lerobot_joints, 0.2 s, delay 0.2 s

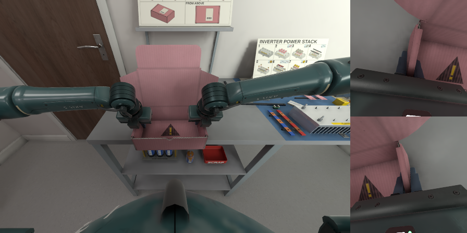R joints 110 33 -113 119 -110 70 -91, 467 -103 833, 47 0 -89, 2 -100 1, 10. L joints 95 42 -98 119 -111 81 -101, 460 142 822, 39 2 -92, 0 -100 -3, 9. Torso joints 247. Base. Head 0 42. Camera 111 0 1182, 75 0 -67, 0 -100 0
{"right_j1.pos": 110.0, "right_j2.pos": 32.7, "right_j3.pos": -113.2, "right_j4.pos": 118.6, "right_j5.pos": -109.7, "right_j6.pos": 69.9, "right_j7.pos": -90.6, "right_grip.pos": 9, "left_j1.pos": 95.0, "left_j2.pos": 42.4, "left_j3.pos": -97.6, "left_j4.pos": 119.2, "left_j5.pos": -111.5, "left_j6.pos": 81.1, "left_j7.pos": -101.2, "left_grip.pos": 9, "t1.pos": 247.2, "forward.pos": 0.0, "left.pos": 0.0, "turn_left.pos": 0.0, "pan.pos": -0.1, "tilt.pos": 41.9}

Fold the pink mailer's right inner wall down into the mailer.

{"right_j1.pos": 106.8, "right_j2.pos": 31.0, "right_j3.pos": -116.1, "right_j4.pos": 117.2, "right_j5.pos": -114.3, "right_j6.pos": 68.2, "right_j7.pos": -87.9, "right_grip.pos": 8, "left_j1.pos": 94.9, "left_j2.pos": 41.3, "left_j3.pos": -98.6, "left_j4.pos": 118.4, "left_j5.pos": -111.7, "left_j6.pos": 82.2, "left_j7.pos": -102.3, "left_grip.pos": 0, "t1.pos": 245.4, "forward.pos": 0.1, "left.pos": 0.1, "turn_left.pos": 0.0, "pan.pos": 0.1, "tilt.pos": 41.8}
